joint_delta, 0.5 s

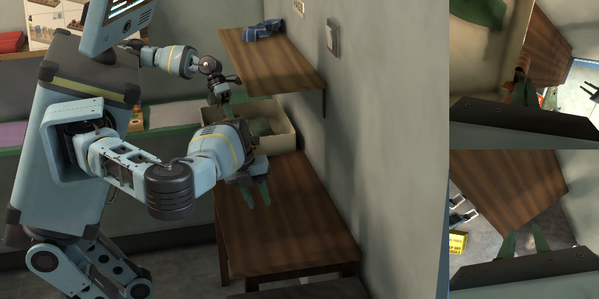R joints 116 63 -95 127 -106 80 -5, 451 -272 171, 27 0 -96, 91 -33 26, 33. L joints 74 78 -60 110 -70 55 27, 462 310 144, 22 -62 -76, 5 -77 64, 3. Torso joints 433. Base. Camera 252 -1578 994, 8 89 -45, 99 -13 -8

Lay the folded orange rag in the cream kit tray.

L456513501434572491379498 B500500500
